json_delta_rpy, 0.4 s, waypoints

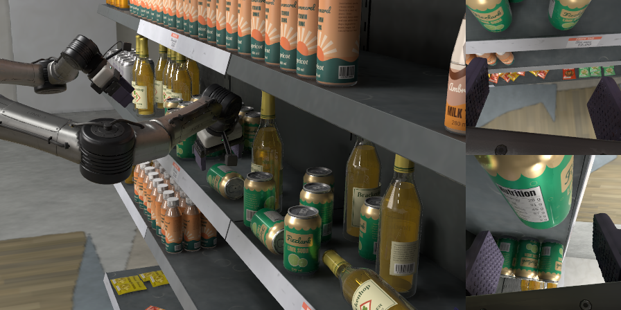R 636 -207 94, 14 51 -85, -98 -7 -21, 85. L 488 169 183, 70 -10 -71, -21 -98 -6, 94. Base. Camera 145 -1703 546, 32 91 -27, 94 -33 0

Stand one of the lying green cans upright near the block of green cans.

{"right": {"position": {"x": 11.6, "y": 1.2, "z": -57.4}}, "left": {"position": {"x": 0.2, "y": 0.3, "z": 0.1}}, "base": {"forward": 0.0, "left": 0.1, "turn_left": 0.0}}
